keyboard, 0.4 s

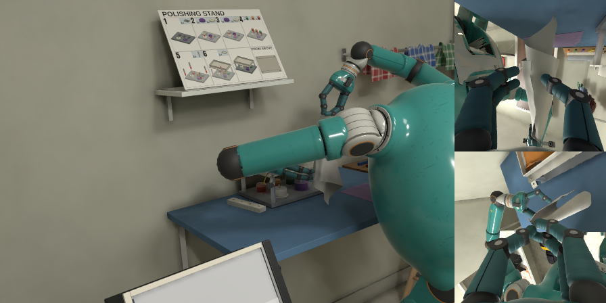R 314 208 1500, -59 79 -15, 77 61 20, 0, tips 0 2 143, 12 15 146, -12 8 144. L 245 411 1471, 95 30 9, -10 -1 100, 34, tips 0 26 146, 12 -25 147, -12 -25 147. Base. Camera 558, -2 21 98, 100 7 0

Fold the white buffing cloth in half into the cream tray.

L> x1
